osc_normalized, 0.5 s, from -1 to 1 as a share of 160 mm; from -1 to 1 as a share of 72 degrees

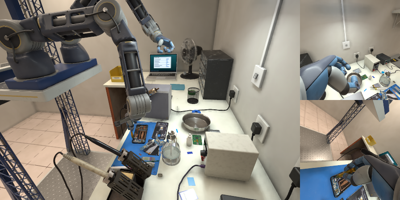R 590 -116 93, -3 4 -100, -59 81 5, 0, tips 13 35 103, 20 50 105, 4 45 102, -9 32 49. L 723 154 389, 0 -71 -71, -100 0 0, 13, tips 15 -21 90, 14 -58 91, 5 -37 62, -9 -34 55. Camera 813 -630 516, -21 87 -45, 98 20 -6

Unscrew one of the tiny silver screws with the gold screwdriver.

[0.010, 0.011, 0.001, 0.001, 0.005, 0.354, 1.00, 0.000, 0.000, 0.000, 0.000, 0.000, 0.000, 0.000, 0.000, 0.000, 0.000, 0.000, 0.000, 0.000, 0.001, 0.000, 0.000, 0.000, 0.000, 0.66, 0.000, 0.000, 0.000, 0.000, 0.000, 0.000, 0.000, 0.000, 0.000, 0.000, 0.000, 0.000]
